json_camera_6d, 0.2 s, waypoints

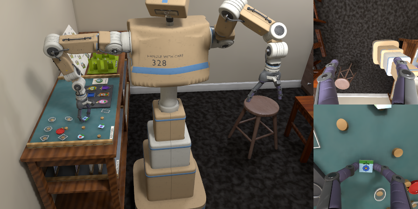R -430 80 1701, 2 82 57, -42 53 -74, 30, tips 0 -23 146, 0 24 146. L 491 -29 1283, 2 81 58, -99 7 -8, 126, tips 0 75 146, 0 -74 147. Base. Camera 1070, -1 -82 -58
{"right": {"position": [-0.430, 0.080, 1.701], "rotation": [0.908, 0.229, -0.351, -0.419, 0.527, -0.739], "gripper": 0.030, "thumb": [0.000, -0.023, 0.146], "index": [0.000, 0.024, 0.146]}, "left": {"position": [0.491, -0.029, 1.283], "rotation": [0.105, 0.576, -0.811, -0.994, 0.074, -0.077], "gripper": 0.126, "thumb": [0.000, 0.075, 0.146], "index": [0.000, -0.074, 0.147]}, "base": [0.000, 0.000, 0.000]}

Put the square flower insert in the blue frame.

{"right": {"position": [-0.430, 0.080, 1.701], "rotation": [0.908, 0.229, -0.351, -0.419, 0.527, -0.739], "gripper": 0.026, "thumb": [0.000, -0.022, 0.145], "index": [0.000, 0.023, 0.146]}, "left": {"position": [0.491, -0.029, 1.283], "rotation": [0.105, 0.575, -0.811, -0.994, 0.073, -0.077], "gripper": 0.126, "thumb": [0.000, 0.075, 0.146], "index": [0.000, -0.074, 0.147]}, "base": [0.000, 0.000, 0.000]}
